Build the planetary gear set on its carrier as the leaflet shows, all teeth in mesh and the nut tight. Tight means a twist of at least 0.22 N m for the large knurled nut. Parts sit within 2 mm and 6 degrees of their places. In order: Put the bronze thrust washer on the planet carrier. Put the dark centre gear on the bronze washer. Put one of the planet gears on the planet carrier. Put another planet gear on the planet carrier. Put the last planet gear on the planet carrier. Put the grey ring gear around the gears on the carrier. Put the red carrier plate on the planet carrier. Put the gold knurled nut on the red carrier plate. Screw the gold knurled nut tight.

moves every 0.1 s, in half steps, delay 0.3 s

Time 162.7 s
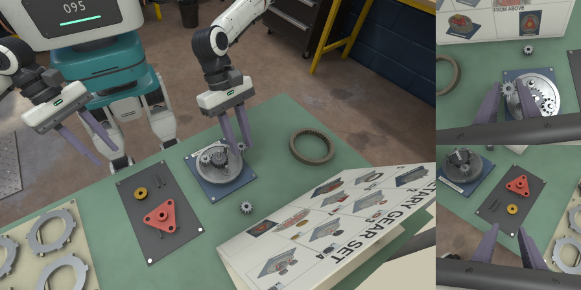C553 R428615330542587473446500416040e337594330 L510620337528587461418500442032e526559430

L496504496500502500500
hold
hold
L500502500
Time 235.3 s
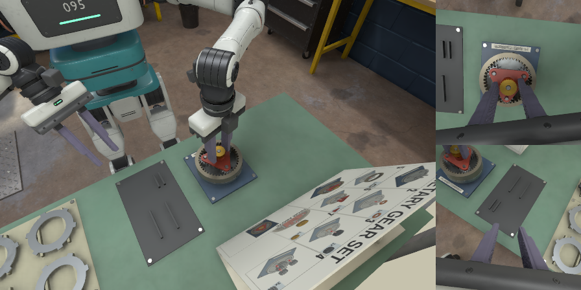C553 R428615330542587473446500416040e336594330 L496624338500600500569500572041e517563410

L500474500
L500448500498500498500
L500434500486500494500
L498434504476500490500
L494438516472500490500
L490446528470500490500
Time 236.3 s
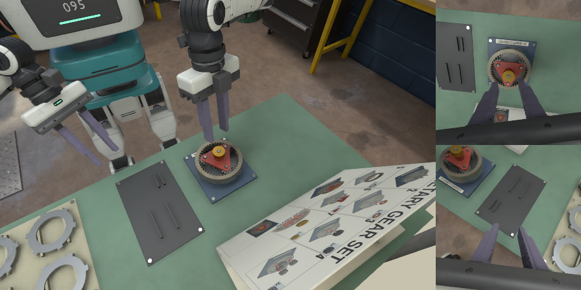C553 R428615330542587473446500416040e336594330 L495605341508597479570510571041e523556421

L488498528486502494500
hold
hold
hold
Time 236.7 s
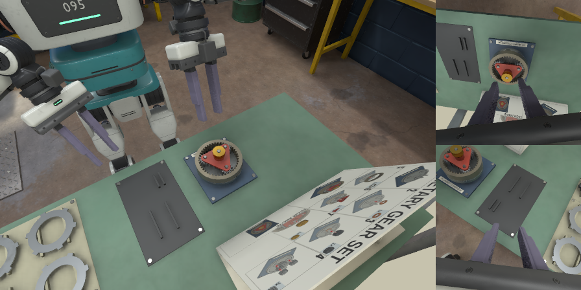C553 R428615330542587473446500416040e336594330 L491601352516589457571519568041e528557436

hold
hold
hold
hold
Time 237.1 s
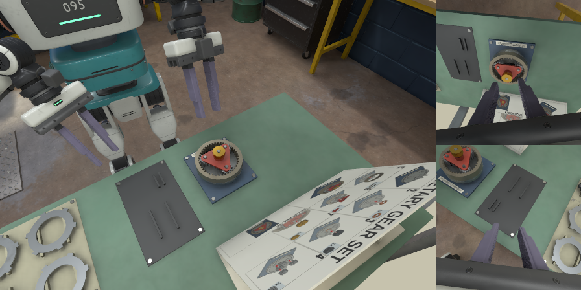C553 R428615330542587473446500416040e336594330 L491601353517588456572520567041e528557437

hold
hold
hold
hold
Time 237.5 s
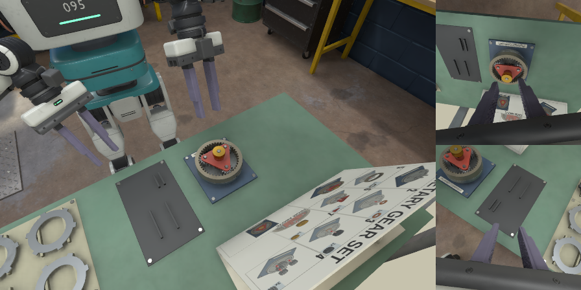C553 R428615330542587473446500416040e336594330 L491601353517588456572519567041e528557437

hold
hold
hold
hold
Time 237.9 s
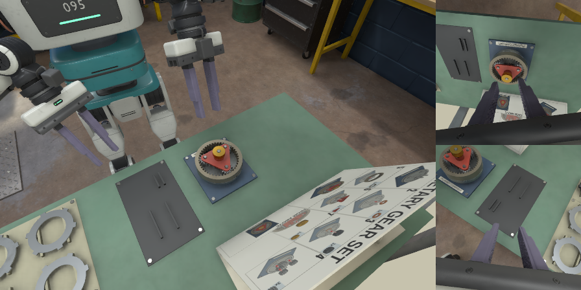C553 R428615330542587473446500416040e336594330 L491601353517588456572519567041e528557437

done
